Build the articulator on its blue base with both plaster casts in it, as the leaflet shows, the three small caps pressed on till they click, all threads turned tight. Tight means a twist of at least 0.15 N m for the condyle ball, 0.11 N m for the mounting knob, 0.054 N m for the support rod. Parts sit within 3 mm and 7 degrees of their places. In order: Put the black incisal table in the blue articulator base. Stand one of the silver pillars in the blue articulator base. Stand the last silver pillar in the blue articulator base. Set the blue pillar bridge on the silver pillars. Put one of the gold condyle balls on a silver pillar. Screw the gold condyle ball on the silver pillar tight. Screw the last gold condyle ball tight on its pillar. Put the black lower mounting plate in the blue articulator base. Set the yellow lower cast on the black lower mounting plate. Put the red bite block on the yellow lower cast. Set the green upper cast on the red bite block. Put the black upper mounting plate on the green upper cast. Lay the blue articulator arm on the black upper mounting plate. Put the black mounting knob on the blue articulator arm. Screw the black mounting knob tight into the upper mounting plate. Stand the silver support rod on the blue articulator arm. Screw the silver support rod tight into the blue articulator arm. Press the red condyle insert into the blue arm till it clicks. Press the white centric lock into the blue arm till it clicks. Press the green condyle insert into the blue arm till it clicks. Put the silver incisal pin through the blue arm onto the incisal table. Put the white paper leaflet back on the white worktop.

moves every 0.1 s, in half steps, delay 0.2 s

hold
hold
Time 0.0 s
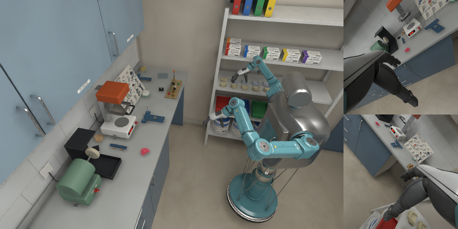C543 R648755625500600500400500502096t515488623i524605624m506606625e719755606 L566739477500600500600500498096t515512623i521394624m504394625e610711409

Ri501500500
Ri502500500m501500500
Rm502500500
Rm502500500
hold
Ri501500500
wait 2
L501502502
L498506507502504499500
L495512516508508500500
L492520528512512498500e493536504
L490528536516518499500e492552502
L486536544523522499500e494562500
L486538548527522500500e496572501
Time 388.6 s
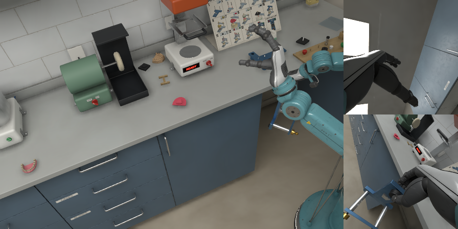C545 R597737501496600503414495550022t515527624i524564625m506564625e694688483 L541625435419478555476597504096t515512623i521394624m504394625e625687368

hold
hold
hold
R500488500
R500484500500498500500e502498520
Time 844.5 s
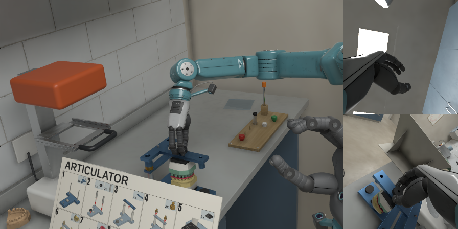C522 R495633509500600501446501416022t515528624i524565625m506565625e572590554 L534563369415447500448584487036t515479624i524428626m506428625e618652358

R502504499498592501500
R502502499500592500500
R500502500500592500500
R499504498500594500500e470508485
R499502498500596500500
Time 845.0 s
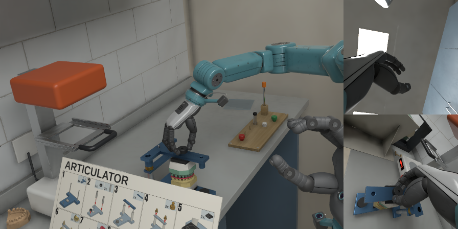C522 R495633509500600500401501486022t514528624i524565625m506566625e577588557 L534563369415447500448584487036t515479624i524428626m506428625e618652359

R500502500501594502500
R500502500503564500500
R500502500502526499500
R500502500502506499500
hold
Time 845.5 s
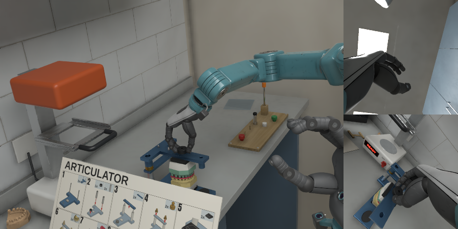C522 R495633509500600500412500548022t514528624i524565625m506566625e567592551 L534563369415447500448584487036t515479624i524428626m506428625e618652359

Rt502507499
R500500500t501503500i500499500m500498500
R500496500t500499500i500501500m500501500
R500496500500494500500i500501500m500501500
R500494500500488500500t500498500i500502500m500502500
R500494500500478500500t500498500i500502500m500502500
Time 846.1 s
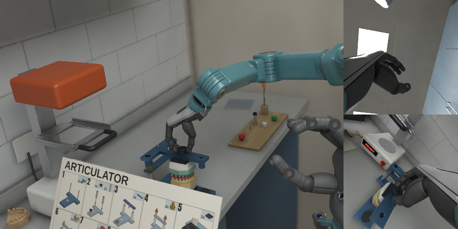C522 R495632509500600500412500548025t514527624i524566625m506567625e567592551 L534563369415447500448584487036t515479624i524428626m506428625e618652359

R500494500500468500500t500497500i500503500m500503500
R501496502499444498500i500503500m500503500
R501498502499418498500
R501500502498406501500t501499500i500502500
R500500503498404501500t501499500m500501500
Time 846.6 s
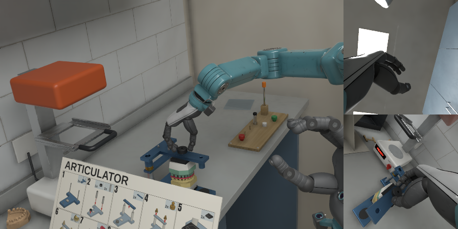C522 R495631509501600501401501513032t514524624i524570625m506571625e575589556 L534563369415447500448584487036t515479624i524428626m506428625e618652359

R498498501498406501500
R498498501498408501500t500499500
R498500501500408500500
R498500501500404500500
R497500500499402498500e435512461
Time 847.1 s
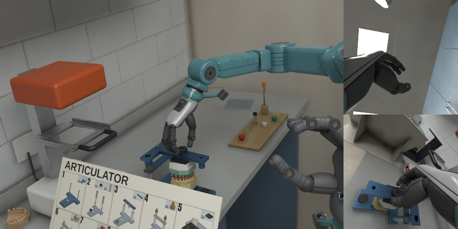C522 R495631509500600501426501432034t515523624i524571625m506572625e575589556 L534563369415447500448584487036t515479624i524428626m506428625e618652359

R499500498500400500500
R499500498500400500500
R500500500502400499500
R502500499502414499500
R502502499502438499500
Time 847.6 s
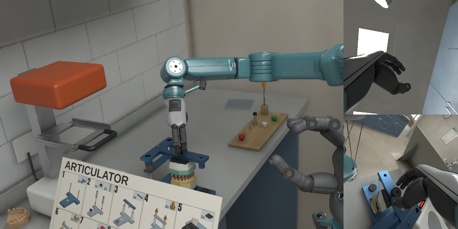C522 R495631509500600499509499400034t515522624i524571625m506572625e556591541 L534563369415447500448584487036t515479624i524428626m506428625e618652359

R500504500503462500500
R500506500503480500500
R501504502502490499500
R500502500502496499500
hold
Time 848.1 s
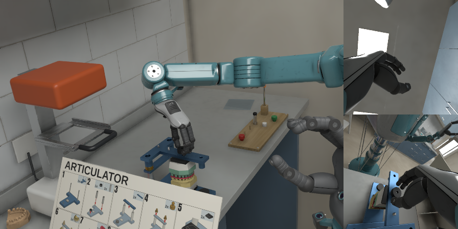C522 R495632509500600499550500413034t515522624i524571625m506572625e548590533 L534563369415447500448584487036t515479624i524428626m506428625e618652359

hold
hold
Rt500504501i500496501m500495500
R500502503
R500502503500502500500t500505500i500495500m500495500
Rt500506500i500495500m500495500
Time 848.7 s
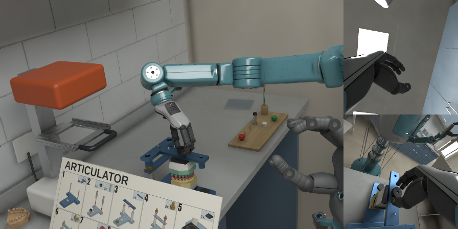C522 R495632509500600500550500414030t515524625i524570626m506569626e548589533 L534563369415447500448584487036t515479624i524428626m506428625e618652359

R500502500500504500500t500505499i499496499m500498499
R500502500500506500500t501508498i499496499m500497499
R500504500500510500500
R500504500500520500500t501509498i499495499m500496499
R500504500500550500500t501509498e540504545
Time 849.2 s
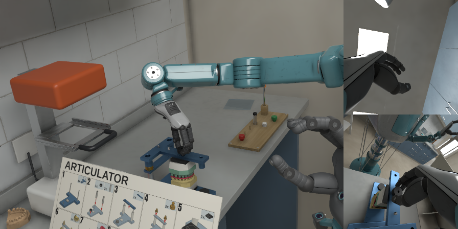C522 R495633509500600500547500412023t515527625i524565626m506566625e549590534 L534563369415447500448584487036t515479624i524428626m506428625e618652359

R500506500501580502500t501510498m500495499
R501504502500594500500t501511497i499494498m500495498
R501504502498596501500t501512497
R500504500498596501500
R502504499498596501500
